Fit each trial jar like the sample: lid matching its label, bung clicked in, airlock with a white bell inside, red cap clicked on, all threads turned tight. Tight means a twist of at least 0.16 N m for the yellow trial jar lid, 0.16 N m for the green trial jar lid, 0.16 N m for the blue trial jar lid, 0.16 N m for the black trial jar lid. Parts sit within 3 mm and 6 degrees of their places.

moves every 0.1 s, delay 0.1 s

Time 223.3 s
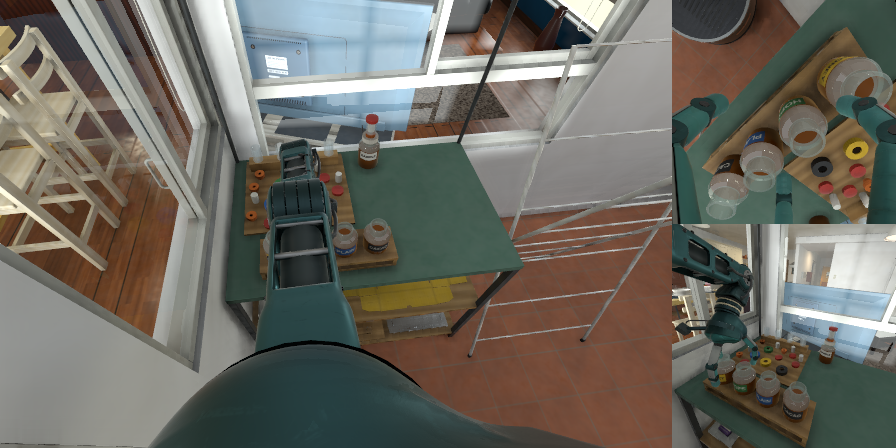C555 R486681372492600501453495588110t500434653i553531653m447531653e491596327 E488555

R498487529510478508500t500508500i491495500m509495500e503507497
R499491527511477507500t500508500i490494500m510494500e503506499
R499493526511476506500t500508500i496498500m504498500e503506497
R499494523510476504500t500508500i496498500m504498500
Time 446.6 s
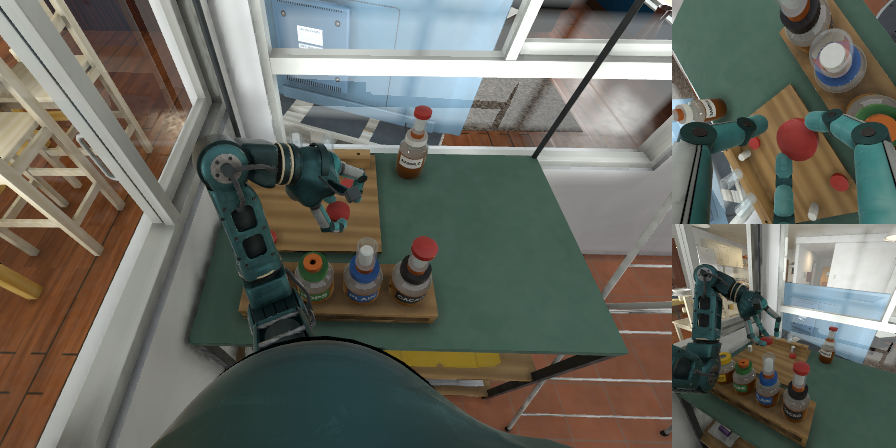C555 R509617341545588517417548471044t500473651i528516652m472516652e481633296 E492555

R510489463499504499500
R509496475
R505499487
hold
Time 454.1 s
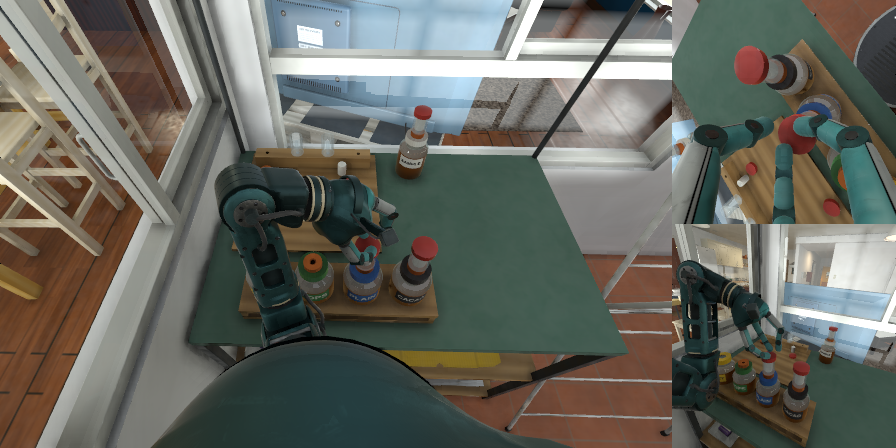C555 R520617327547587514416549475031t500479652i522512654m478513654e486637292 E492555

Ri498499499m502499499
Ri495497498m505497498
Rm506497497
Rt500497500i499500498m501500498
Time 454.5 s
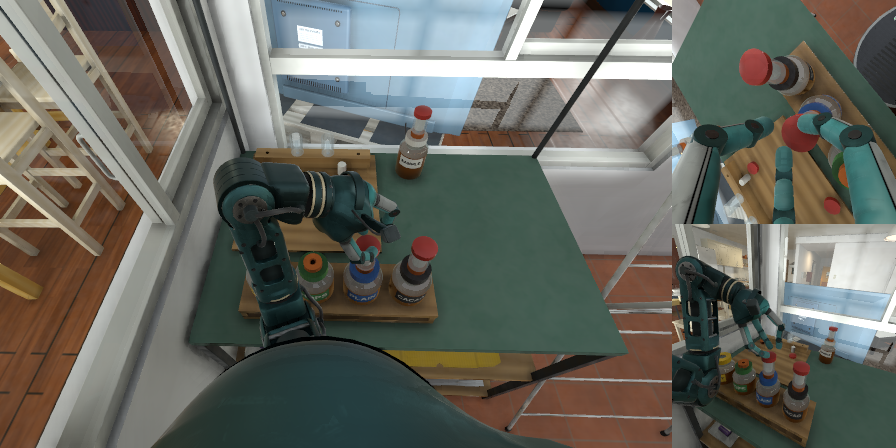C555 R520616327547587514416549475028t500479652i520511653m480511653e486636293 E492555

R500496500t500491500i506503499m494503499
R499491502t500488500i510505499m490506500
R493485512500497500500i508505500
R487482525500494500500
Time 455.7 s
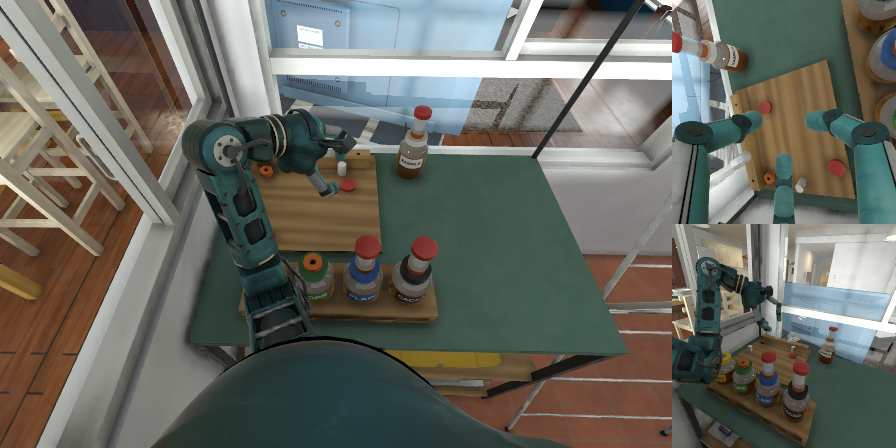C555 R498614367538585537440553440050t500467652i529516652m471517652e480629300 E492555

R473520541502482499500
R473522540503482500500
R473523538503481500500
R473525536503481500500
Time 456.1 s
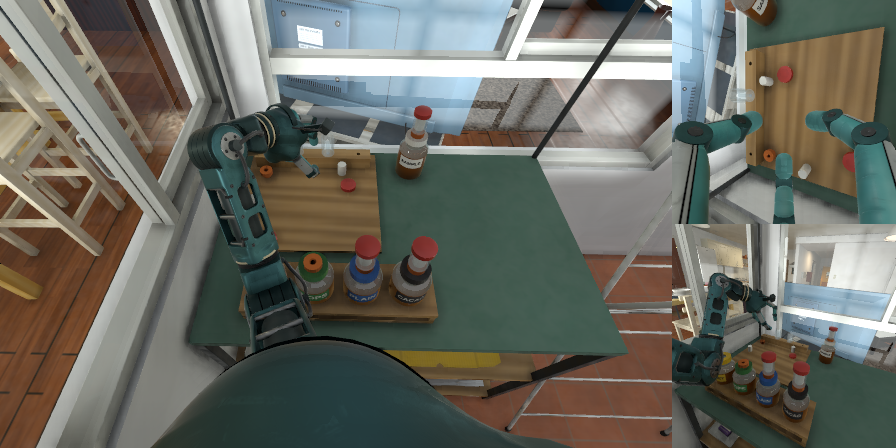C555 R485623384528583548459555427050t500467652i529516652m471517652e481630300 E492555

R473527535503482500500
R472529534503482500500
R472531532503482500500
R472533530502482500500
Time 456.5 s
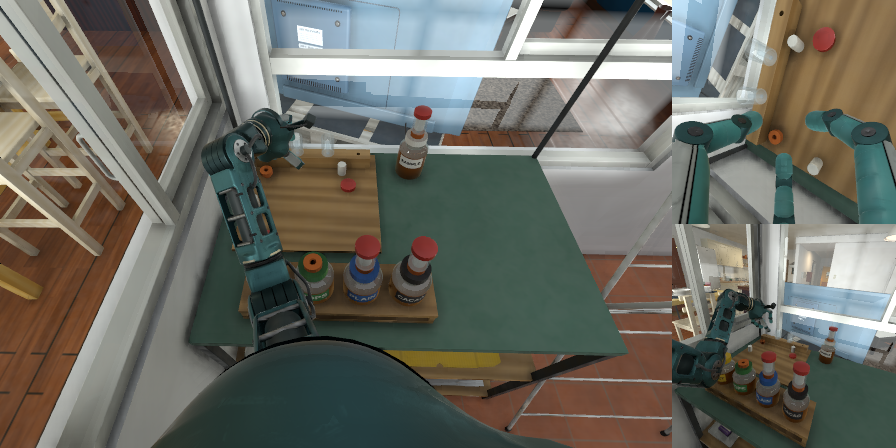C555 R472636400515582556480558421050t500467652i529516652m471517652e482630300 E492555

R473535528502481500500
R473536526503481501500
R474539523503482501500
R476539520503484501500
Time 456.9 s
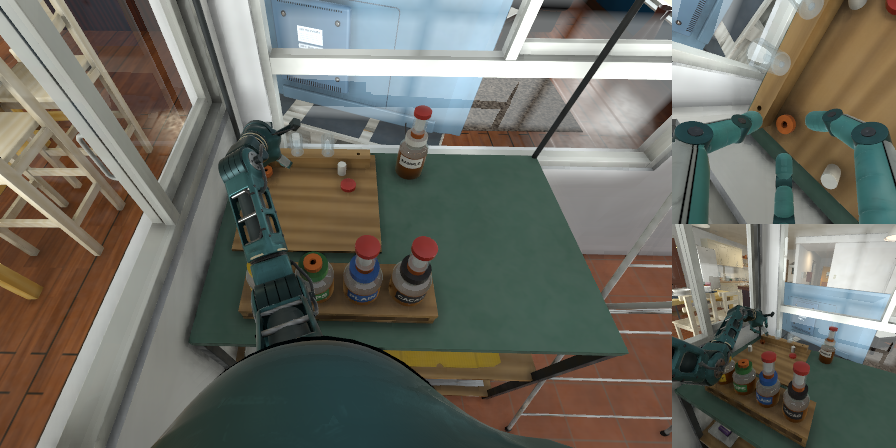C555 R460651411499580560502560420050t500467652i529516652m471517652e483629302 E492555

R481532514502490501500
R488523509501496501500
R494513504
hold
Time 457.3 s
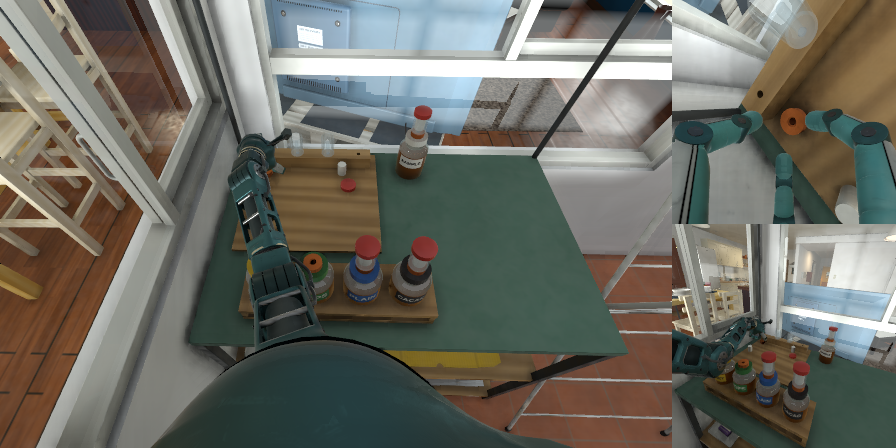C555 R454662416493579560509561421050t500467652i529516652m471517652e482626305 E492555

hold
hold
R500509507
R499517514501499500500
R498516513
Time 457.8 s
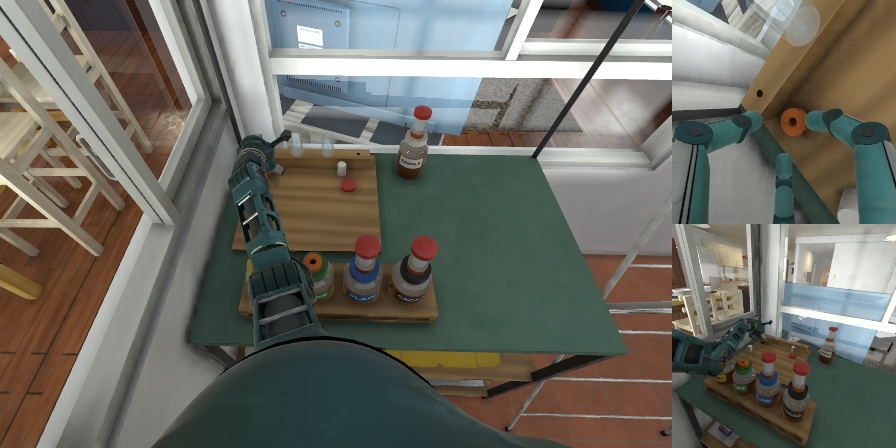C555 R454665418493579561509561421050t500467652i529516652m471517652e481622309 E492555

R499513510
R499509507
R499504503
R499501501
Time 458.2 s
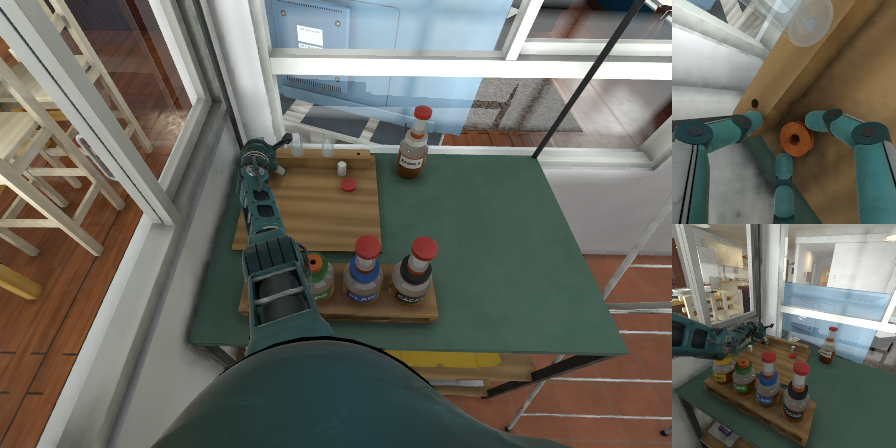C555 R453670422493579561510562422050t500467652i529516652m471517652e480616313 E492555

hold
hold
hold
Rt500504500i497498500m503498500
R501501500t500509500i492496500m508495500
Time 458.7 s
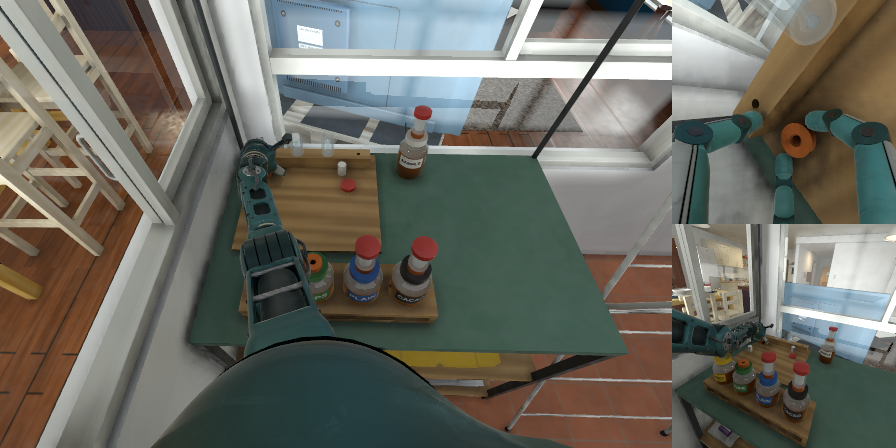C555 R453670422492579561510562422050t500467652i529516652m471517652e480615314 E492555

Rt500501500i498499500m502499500
Rt500505499i493496498m507496498
Rt500504500i501500500m500500499
Rt500504500m499500500
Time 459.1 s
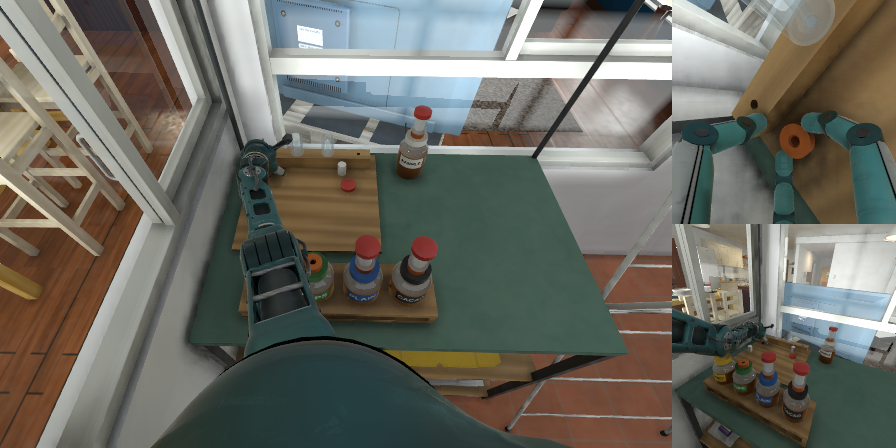C555 R453670422492579561510562422039t500473652i524514652m476514652e480615314 E492555

Rt500503501
R500500500t500501499i496498499m503498499
R500496500t500504498i492495497m508495498
R500490500
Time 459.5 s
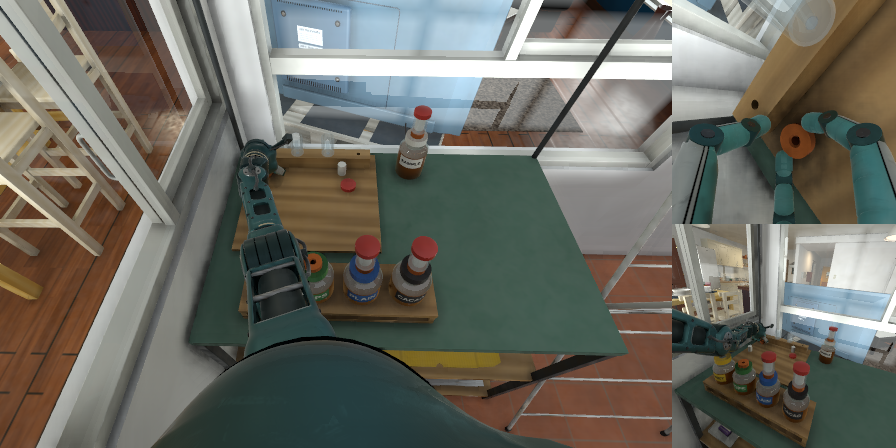C555 R453670422493579561509562422037t500476652i524514652m475514652e480616313 E492555

R501483498500501500500t500504498i492495497m508495497
R501478496t500503499i491495497m509495497
R500475491500502500500t500503499
R501469482500504500500i491495497
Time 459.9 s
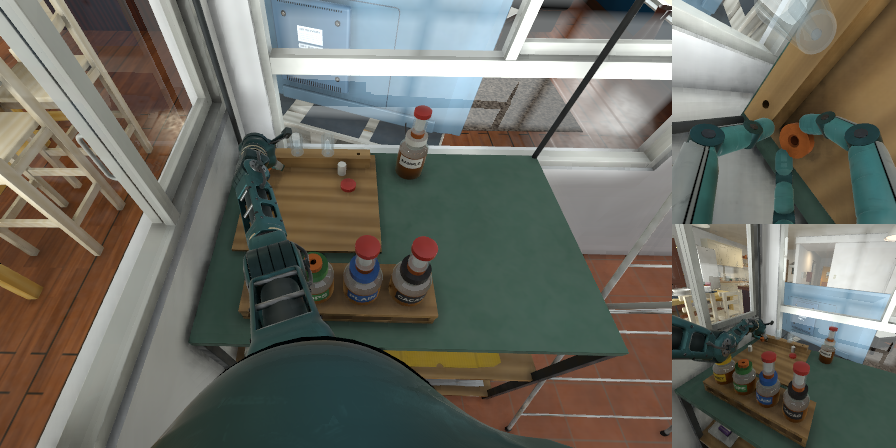C555 R453662421493579562508562422031t500481650i522513652m477513652e481621309 E492555

R502466472499506500500
R503467464499507499500
R504471459500508499500
R504475456500509500500
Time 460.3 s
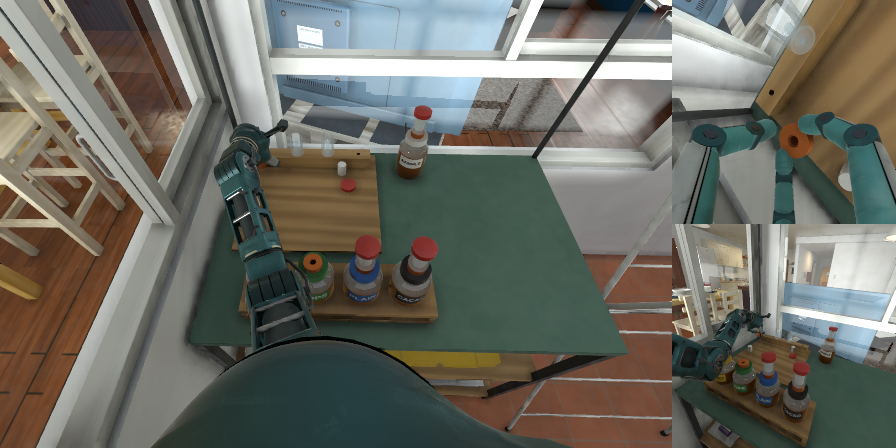C555 R455647408499579561501562421030t500482649i522513652m477513652e481631298 E492555

R505477455500509500500
R505480454499508499500
R505483453499508499500
R505485452500509500500
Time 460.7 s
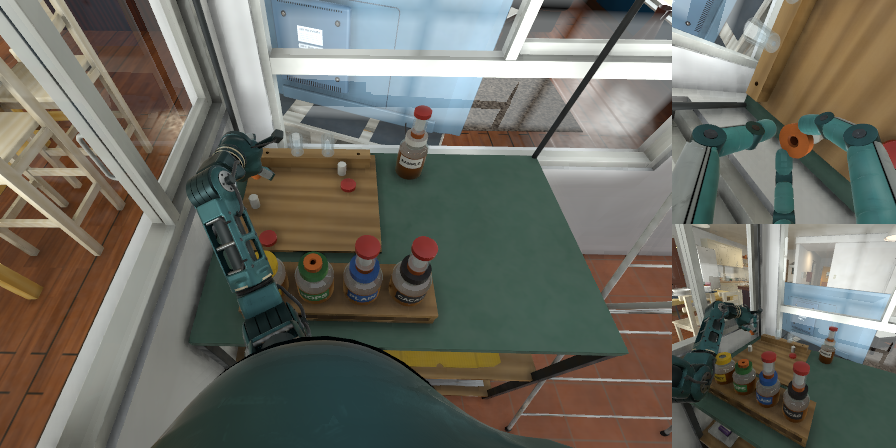C555 R457639390505579561493562422029t500482649i522513652m477513652e480636290 E492555

R505486452500509500500
R506487452499509499500
R506488451499509499500
R506490451500509500500
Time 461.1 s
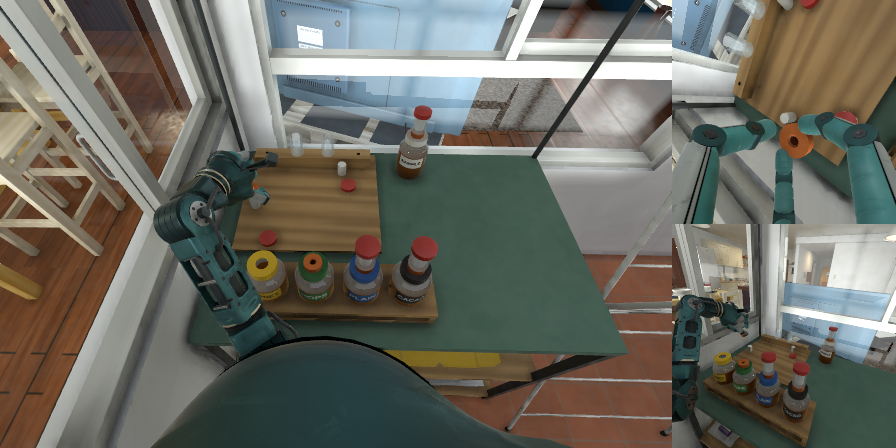C555 R459632366513579560483562423029t500482649i522513652m477513652e479642278 E492555

R505491451500509500500
R506492451499509499500
R506493450499509499500
R506495450499509500500
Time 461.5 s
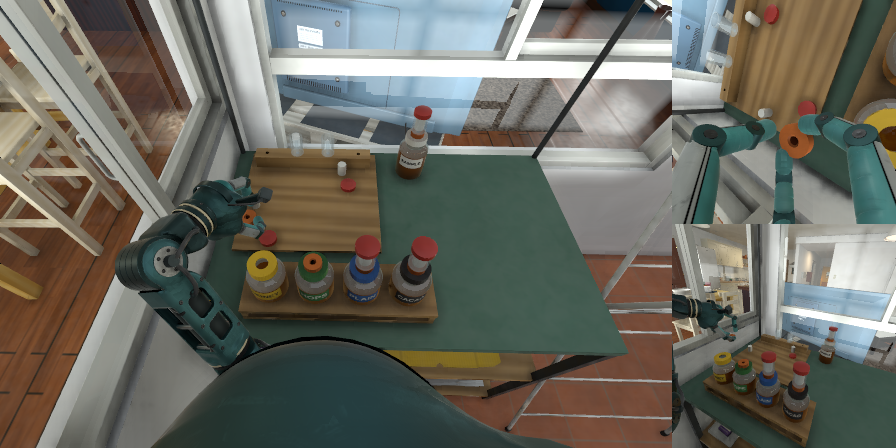C555 R462628344521579558474562426029t500482649i522513652m477513652e478644269 E492555

R506497452500508500500
R506500463500506499500
R505502476
R503502489
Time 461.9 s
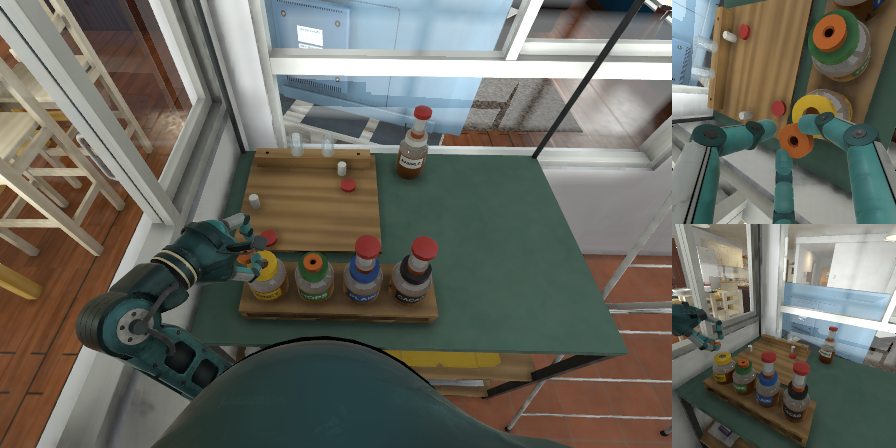C555 R465627325525579556467562428029t500482649i522513652m477513652e479646261 E492555

R501501497
hold
hold
hold
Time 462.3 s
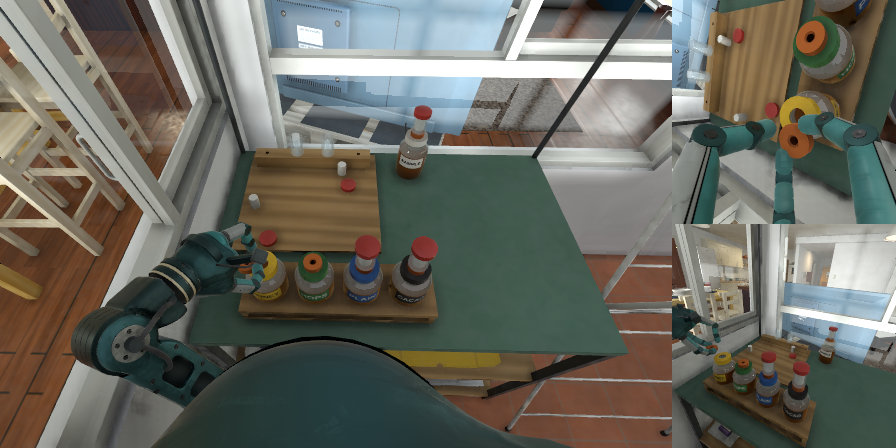C555 R465628323526579556467562428029t500482649i522513652m477513652e479646260 E492555

hold
hold
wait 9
R505502507502500500500
R510505514503500500500
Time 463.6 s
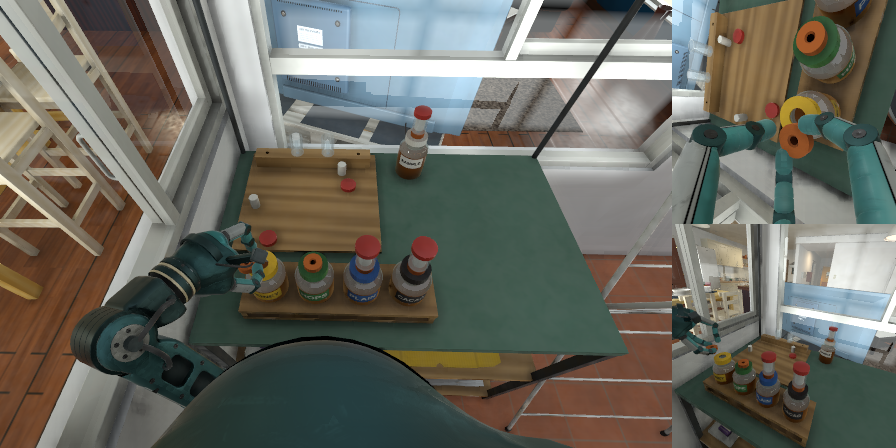C555 R466628325526578557467563429029t500482649i522513652m477513652e480647261 E492555

R510509514503500500500
R506511509503500499500
R502511504
R500510500
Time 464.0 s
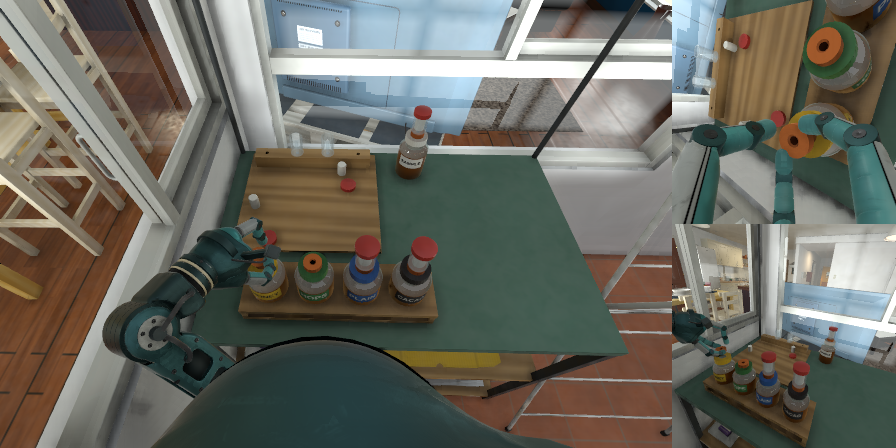C555 R469632329527576559468565431030t500482649i522513652m477513652e486648259 E492555

R500510500
R500511500m509495496
hold
hold
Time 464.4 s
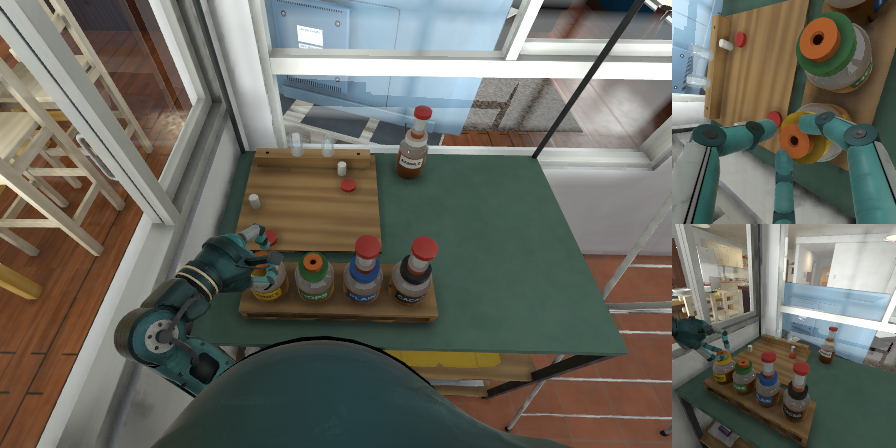C555 R469636329527576559468565432030t500482649i522513652m477513652e489649257 E492555

R500500500
hold
Ri491495496
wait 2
Rt500497501i493496497m507496497
R500501500t500491502i499500499m501499499
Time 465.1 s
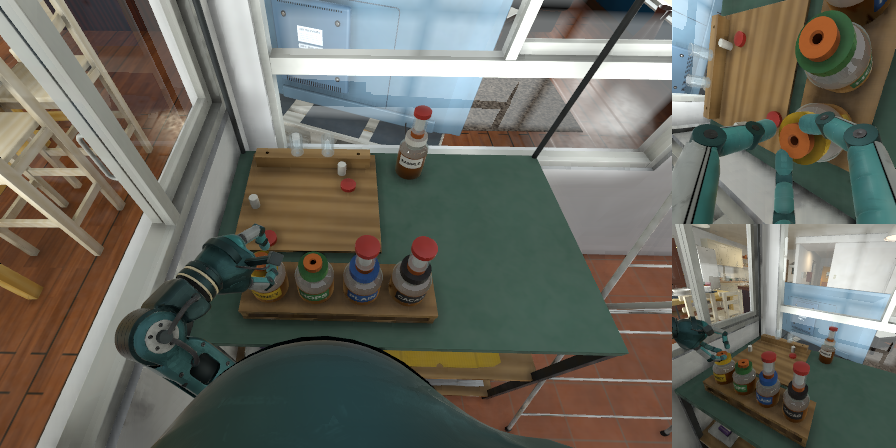C555 R469636329527576559468565432031t500482650i523513652m477514652e489649257 E492555

Rt500487503i504502500m497502500
Rt500489502i505503500m496502500
Ri505503501m496502501
hold
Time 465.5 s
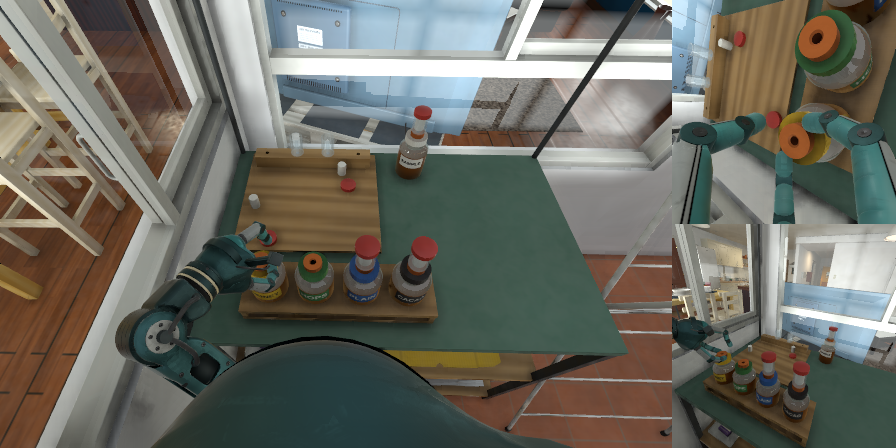C555 R469637329527576559468565432045t500469652i526515652m473515652e489649257 E492555

Rt500499500
hold
R500495500
R500488500i503502500m498501500
R500489500i501501500m499500500
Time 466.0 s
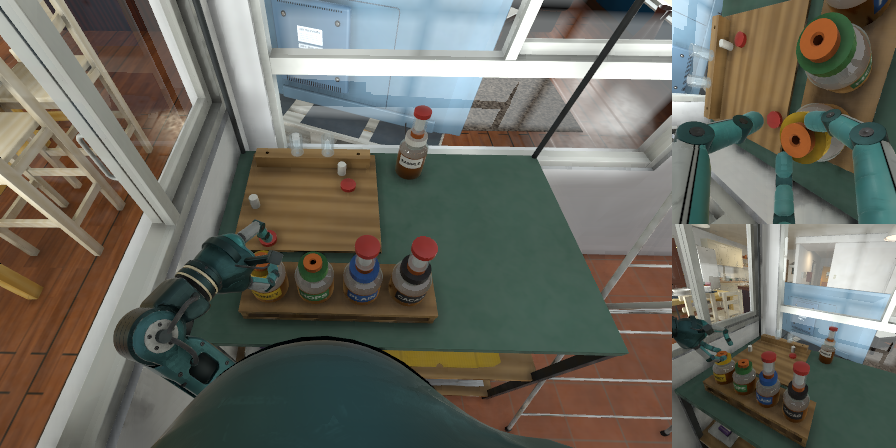C555 R469634329527576559468565432048t500468652i528516653m472516653e487649258 E492555

R500495500i499500500
hold
hold
Rt500501500i498499500m502499500
R499501500t500507500i494496500m507496500
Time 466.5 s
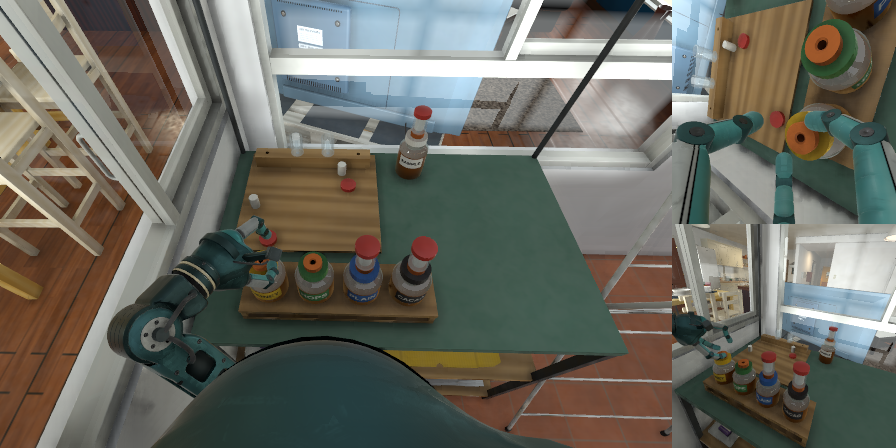C555 R469633329527576559467565432048t500468652i528516653m472516653e486648259 E492555

Rt500512500i489494500m511494500
R500501499t500512500i489494500m511494500
R500501499t500501500i497498499m503499499
R500501499t500505498i493496497m507496497
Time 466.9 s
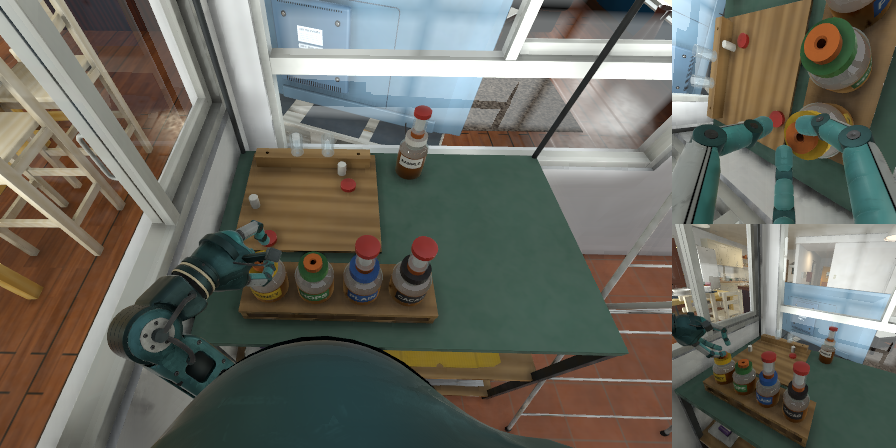C555 R469633329527576559467565432024t500480652i518510653m482510653e486649258 E492555

R499502499t500504500i496498500m504498500
Rt500504499i496498499m504498499
Rt500504499i494497498m505497498
R500501500t500499500i501500500m499500500
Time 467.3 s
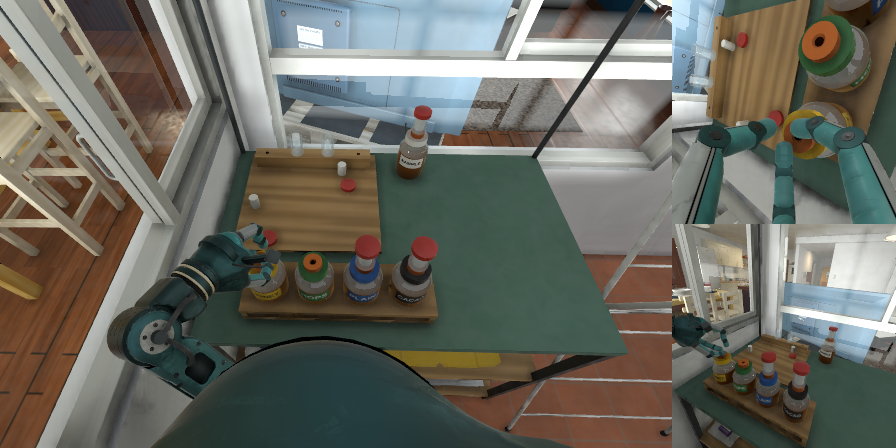C555 R469634328527576559468565432015t500483651i513508651m486508651e487649258 E492555

R500501499t500502500i498499500m502499500
R500502499t500499501i502501502m498501502
R500506500i499499500m501500500
R500511500t500504498i494497497m505497497
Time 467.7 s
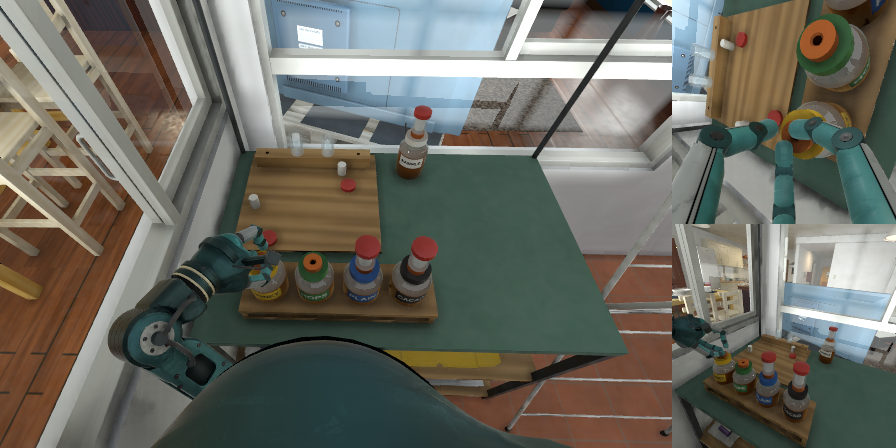C555 R469635328527575560468566432014t500483652i512507651m487507651e488649257 E492555

R500515500t500501500i499500500m500500501
R500517500t500503499i499499500m502499500
R500515501t500504498i498499500m502499500
R500514501t500498501i508505505m493504505
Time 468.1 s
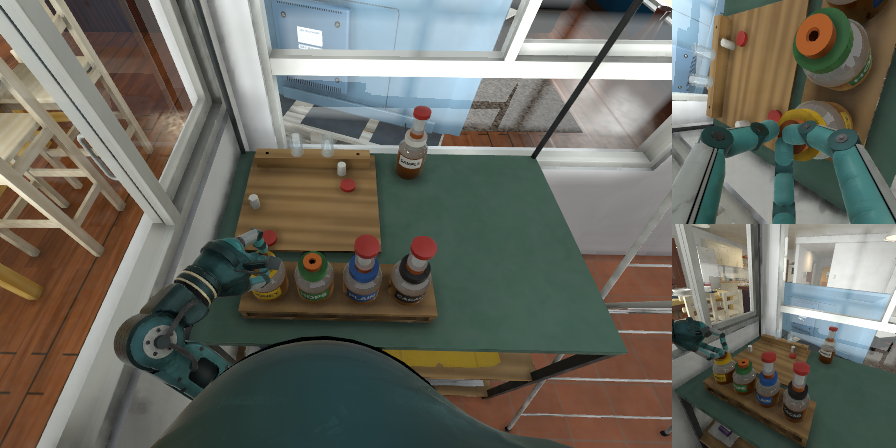C555 R468637329526574561467567433002t500487650i506503647m493504648e489649257 E492555

R500507501i511506506m491505506
R502498500i510506505m488507507
R502492500m486508508
R502488500i509505505m486508507
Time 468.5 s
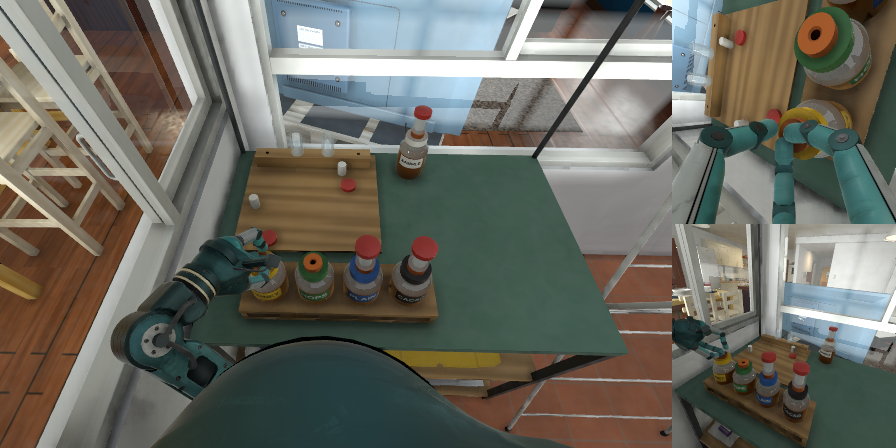C555 R469635328527576559467565432014t500484652i512507651m487507652e488649257 E492555

R500490500i504502502
Ri500500501m501500499
Ri498499499m506497497
hold
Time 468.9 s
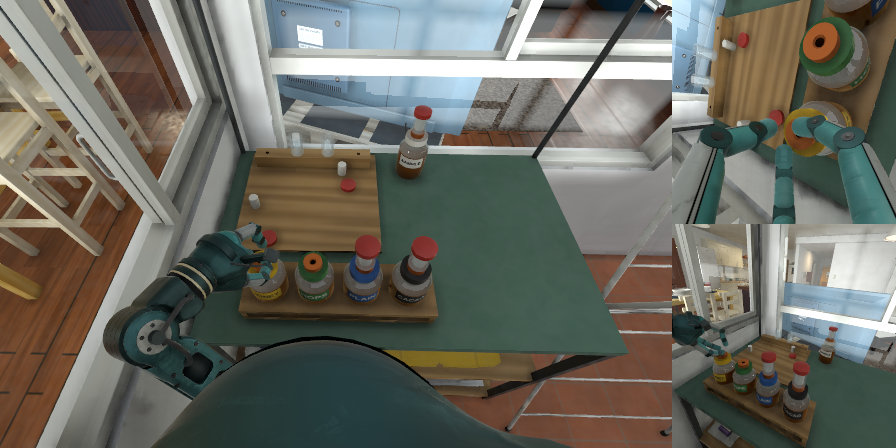C555 R468632328527576559468565432020t500484652i515509653m482510654e486648258 E492555

Rt500497500i502501499m501499498
R501496500t500491500i507504499m494503499
R501492503t500486500i512507500m489506500
R501487516500499501500t500485500i513508500m487508500
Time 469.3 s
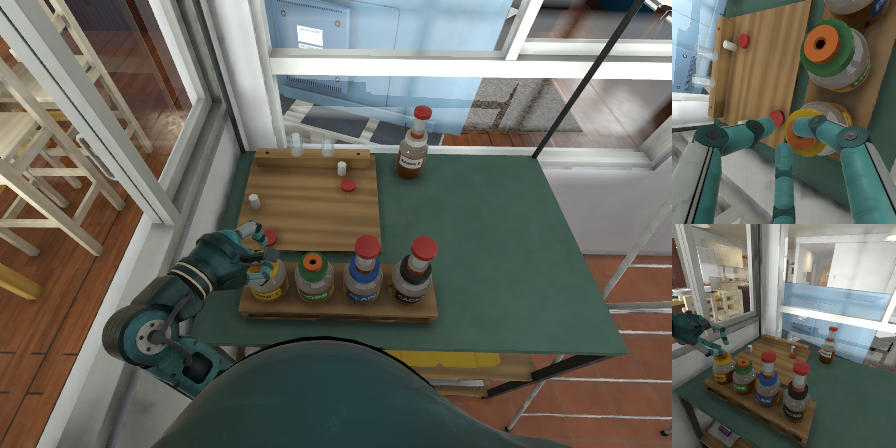C555 R469631329527576559467565432031t500475652i520512652m480512652e485648260 E492555

R502485530500498500500
R504489541500496500500
R504494548500494500500
R505498551500493500500
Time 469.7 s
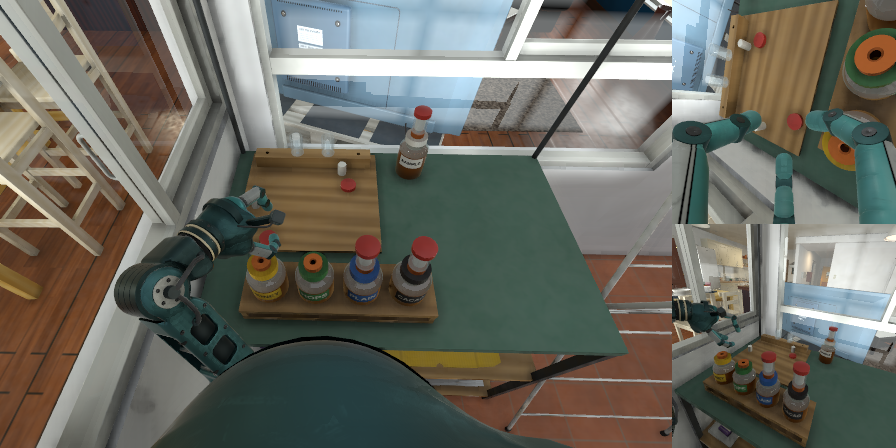C555 R470626345524576560471565429052t500465652i529517652m470517652e481645270 E492555

R505500552501493500500
R505501551501493500500
R504503551501493500500
R504505551501493500500
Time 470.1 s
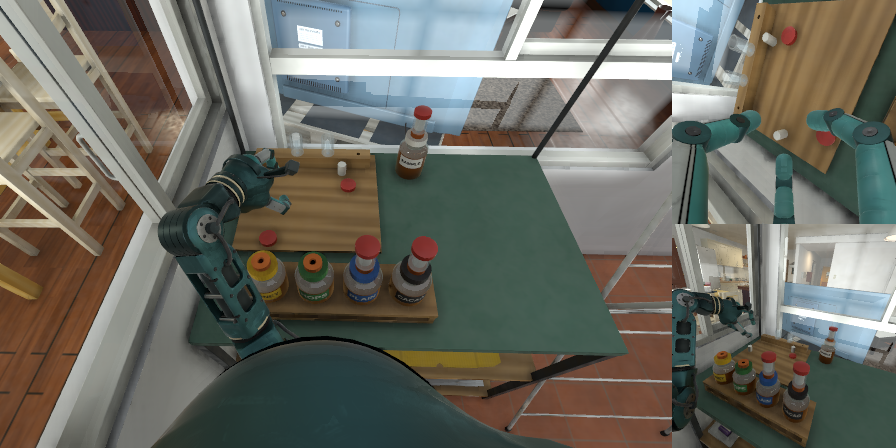C555 R472626368518576562479565427052t500465652i530517652m470517652e482641281 E492555

R504506551501493500500
R504507551501493500500
R504508551501493500500
R504510551501493501500
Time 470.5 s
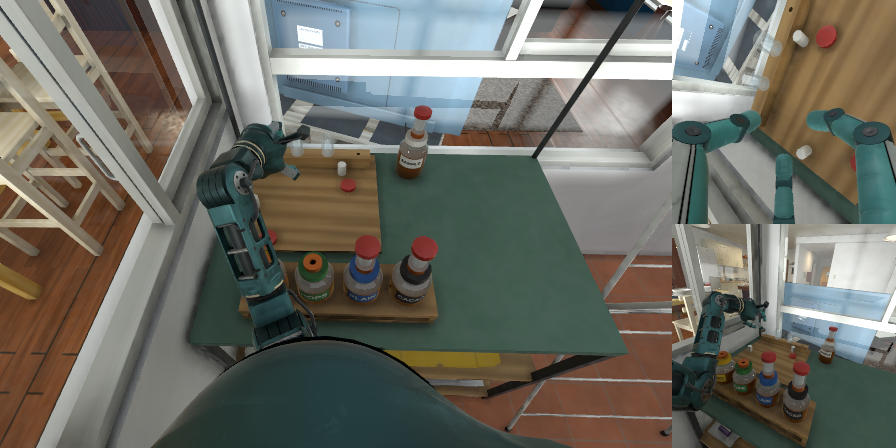C555 R473629391512576564486565425052t500465652i530517652m470517652e485636292 E492555

R504512550500494501500
R504514549500494500500
R504516549501493500500
R503520548501493500500
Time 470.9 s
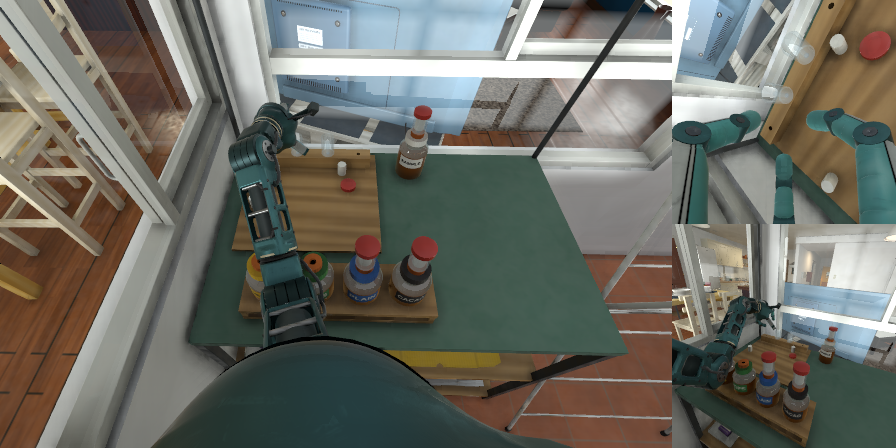C555 R475635413506576564493565424052t500465652i530517652m470517652e487628304 E492555

R502523544501493500500
R501521533
R500517520501498501500
R499510509
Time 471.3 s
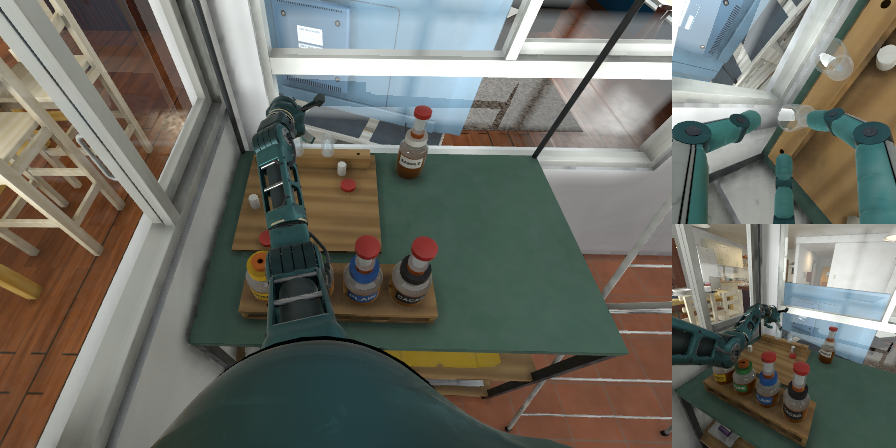C555 R476643428502576565498565424052t500465652i530517652m470517652e488619313 E492555

hold
hold
R500509508
R500517516
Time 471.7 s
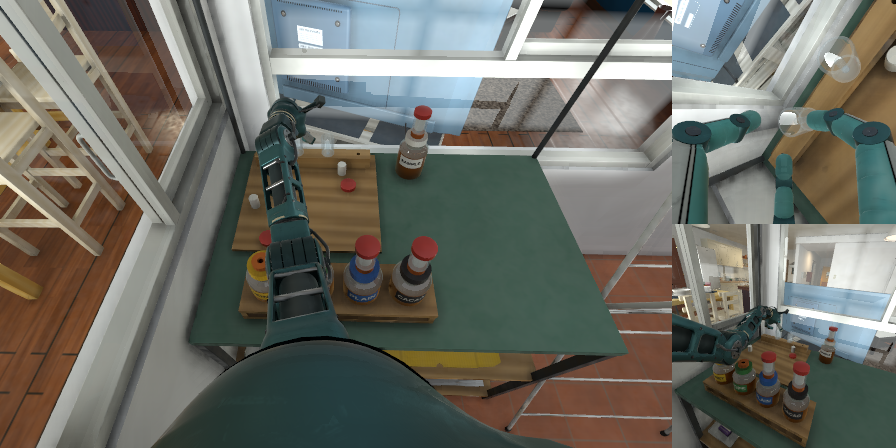C555 R476646430502576565498565424052t500465652i530517652m470517652e489617315 E492555

R501517517
R500513513
R499507506
R499502501
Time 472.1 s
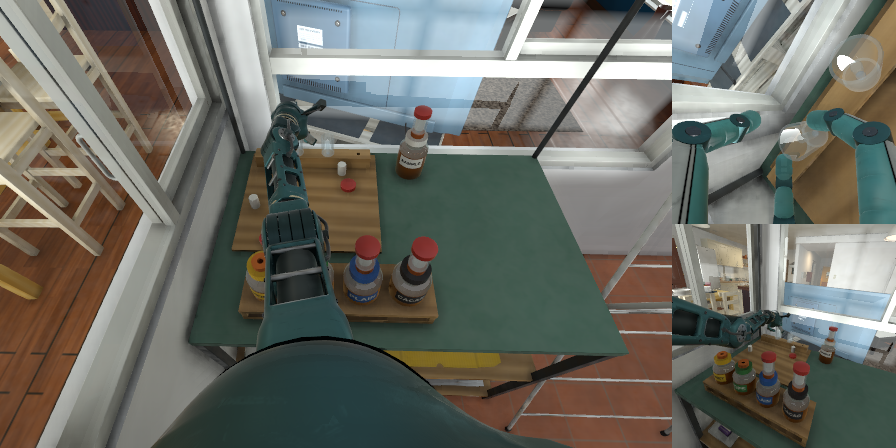C555 R476651436502576565498565424052t500465652i530517652m470517652e488608321 E492555

hold
hold
R499501500t500502500i498499500m502499500
Rt500508500i493496500m507496500
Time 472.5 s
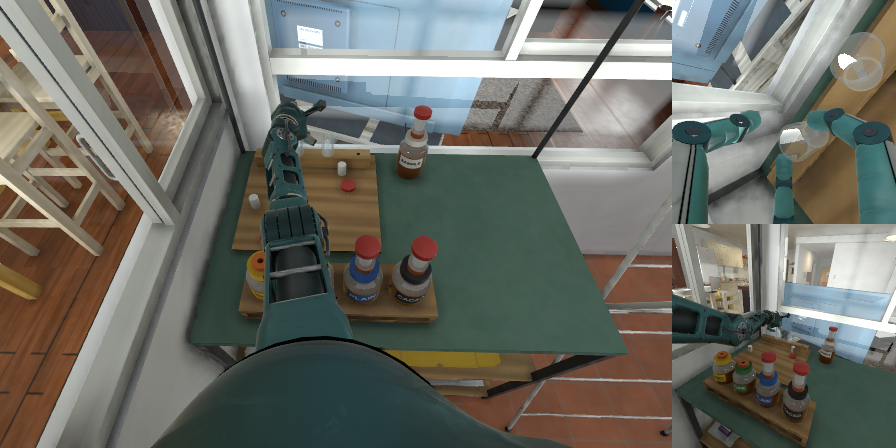C555 R476652436501576565498565424052t500466652i529517652m470517652e488608321 E492555

Rt500503500i499499500m502499500
R500500500t500504499i495497499m505497499
Rt500506498i491495497m509495497
Rt500508498i489493496m511494496
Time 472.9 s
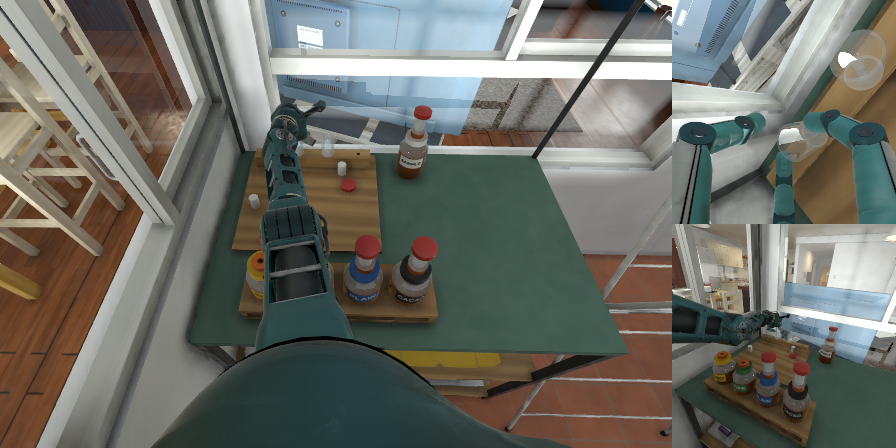C555 R476652436501576565498565424041t500472651i525515652m475515652e488607321 E492555

Rt500507498i489494496m511494496
R500499501
R501494501
R501487500
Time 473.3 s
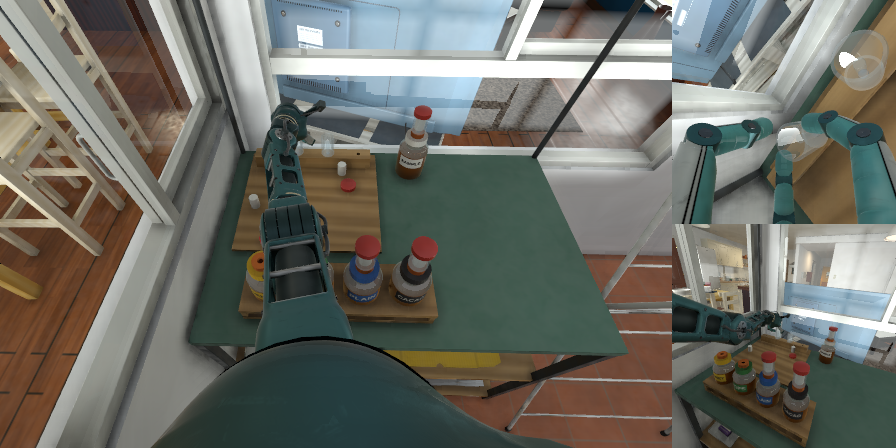C555 R476651436501576565498565424036t500479649i525514652m475514652e488607321 E492555

R500477500
R500472499
R500481499
hold
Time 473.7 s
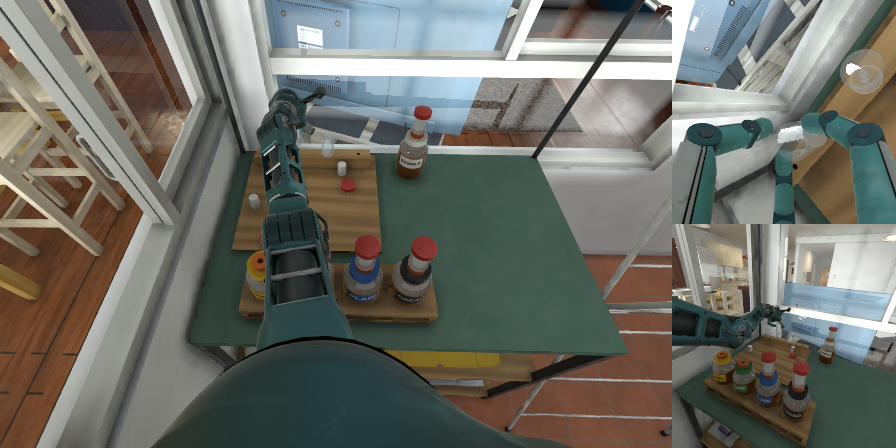C555 R476642436501576565498565424036t500479649i525514652m475514652e488609320 E492555

hold
hold
hold
hold
R500497500
